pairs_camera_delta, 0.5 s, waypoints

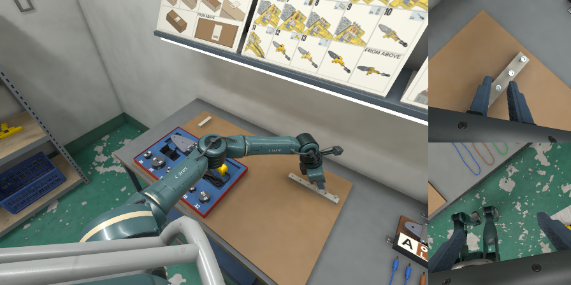R 334 356 195, 4 71 71, 46 61 -64, 110. L 394 148 804, 50 67 55, -18 70 -69, 24. Base. Camera 1561, -4 -71 -71

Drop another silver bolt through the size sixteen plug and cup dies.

R: position x=+0 y=+0 z=+0 | L: position x=+1 y=+13 z=+13 | base forward=+0 left=+0 turn_left=+0.0
